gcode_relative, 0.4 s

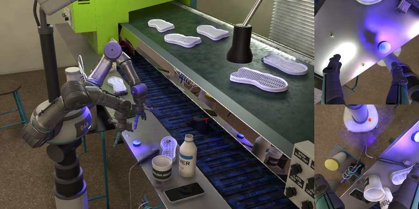R 272 48 902, 0 0 -100, 0 100 0, 83, tips 0 -73 79, 8 73 80, -8 73 80. L 232 295 855, 0 0 -100, 0 -100 0, 83, tips 0 50 96, 8 -49 97, -8 -49 97. Camera 901 -1082 1721, -35 82 -45, 92 39 1

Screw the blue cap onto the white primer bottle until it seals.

T1 G91 G1 X30.8 Y-1.6 Z8.6 A9.2 B-5.5 C-20.8 S83.2
T1 M100 (thumb) 0.0 12.9 10.7
T1 M100 (index) 0.0 -14.0 11.0
T1 M100 (middle) 0.0 -14.0 11.0
T2 G91 G1 X7.8 Y-41.2 Z-23.8 A0.0 B0.0 C11.3 S61.4
T2 M100 (thumb) 0.0 -14.8 0.3
T2 M100 (index) 0.0 14.1 0.4
T2 M100 (middle) 0.0 14.1 0.4
